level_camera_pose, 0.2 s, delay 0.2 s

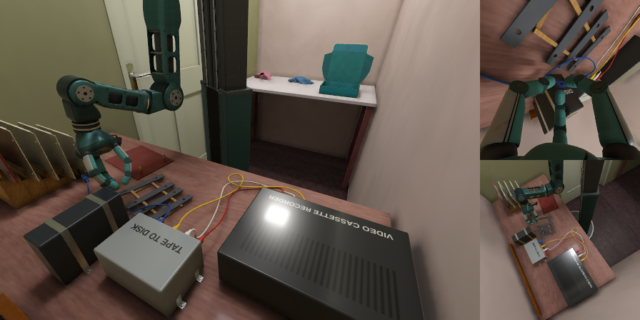R -324 354 460, 47 78 -41, 68 -62 -39, 19, tips 0 -18 152, 15 9 152, -16 9 152. Base. Camera 438, 0 52 85, 100 -1 0
R419589365547578459568438461019t500500500i500500500m500500500 B500500500

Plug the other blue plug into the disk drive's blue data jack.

R413590366546587481584450478019i500500501m500500501
